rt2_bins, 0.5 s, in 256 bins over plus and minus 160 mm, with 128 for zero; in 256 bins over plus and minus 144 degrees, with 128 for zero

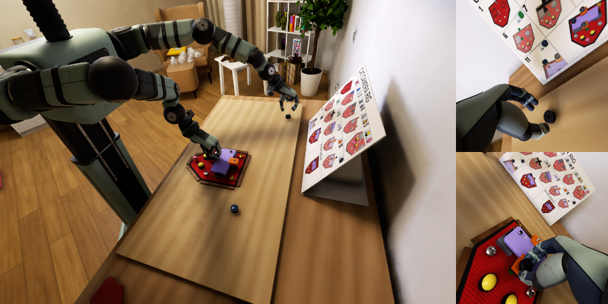R 440 41 68, -1 1 -100, 100 -1 -1, 17, tips 12 25 104, 19 55 105, 5 54 104, -8 35 47. L 667 411 64, 0 0 -100, -94 -34 0, 34, tips 12 -16 105, 20 -63 105, 6 -62 106, -8 -34 55. Base. Camera 743 -467 590, -32 68 -66, 94 33 -11

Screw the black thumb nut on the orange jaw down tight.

0 128 128 128 128 128 125 247 128 125 130 129 129 129 128 129 128 128 128 128 128 128 128 128 128 128 148 128 128 128 128 128 128 128 128 128 128 128 128 128 128 128
